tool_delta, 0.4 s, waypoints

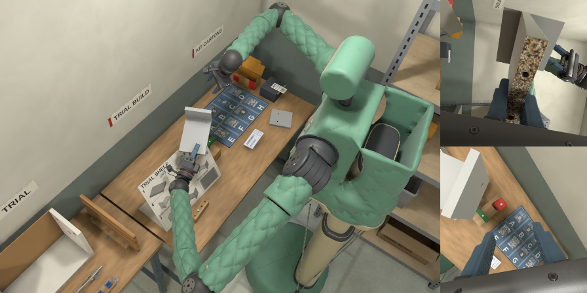R 9 1244 1242, -36 90 23, -44 -38 81, 54. L -51 1432 1035, 36 -25 90, -4 -97 -26, 16. Base. Camera 2596, 3 81 59, 100 -4 0

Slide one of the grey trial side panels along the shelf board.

R526418486491507551500 L500501500499500501484 B500500500
